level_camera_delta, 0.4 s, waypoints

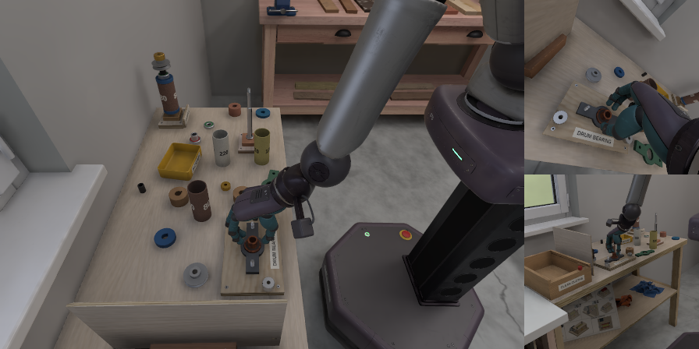R -12 514 337, 0 100 0, -99 0 13, 34, tips 15 20 125, 24 71 126, 6 69 126, -10 40 66, -21 39 60. Base. Camera 572, 1 70 71, 100 -2 0

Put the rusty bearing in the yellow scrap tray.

R500510500500501500483t499508500i500489500m500490500r500500500l500500500 B500500500
